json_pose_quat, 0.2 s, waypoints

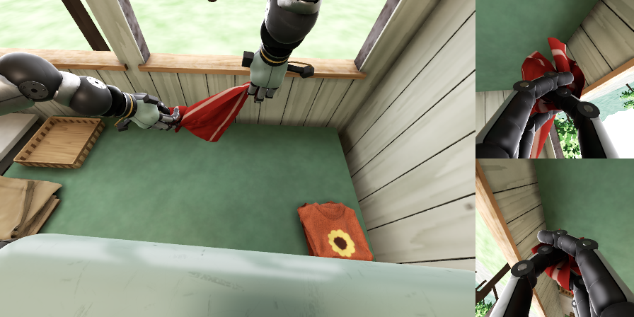R 555 -15 481, 43 13 -90, -90 2 -43, 0, tips 0 8 139, 23 -11 140, 0 18 151, -23 -12 141. L 533 249 380, 55 -35 -76, 80 47 37, 0, tips 0 -7 141, 23 13 139, 0 -20 151, -23 11 140. Base. Head 5 57. Camera 124 7 802, 54 4 -84, 8 -100 0
{"right": {"position": [0.555, -0.015, 0.481], "rotation": [0.201, -0.690, 0.687, -0.108], "gripper": 0.000, "thumb": [0.000, 0.008, 0.139], "index": [0.023, -0.011, 0.140], "middle": [0.000, 0.018, 0.151], "ring": [-0.023, -0.012, 0.141]}, "left": {"position": [0.533, 0.249, 0.380], "rotation": [0.348, 0.515, 0.783, 0.006], "gripper": 0.000, "thumb": [0.000, -0.007, 0.141], "index": [0.023, 0.013, 0.139], "middle": [0.000, -0.020, 0.151], "ring": [-0.023, 0.011, 0.140]}, "base": [0.000, 0.000, 0.000], "head": [0.079, 1.000]}

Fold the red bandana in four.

{"right": {"position": [0.558, 0.006, 0.493], "rotation": [0.187, -0.694, 0.684, -0.123], "thumb": [0.000, 0.020, 0.130], "index": [0.023, -0.011, 0.139], "middle": [0.000, -0.013, 0.138], "ring": [-0.023, -0.014, 0.140]}, "left": {"position": [0.529, 0.234, 0.335], "rotation": [0.411, 0.420, 0.808, -0.039], "thumb": [0.000, -0.021, 0.128], "index": [0.023, 0.014, 0.139], "middle": [0.000, 0.012, 0.139], "ring": [-0.023, 0.010, 0.139]}, "head": [0.078, 0.998]}
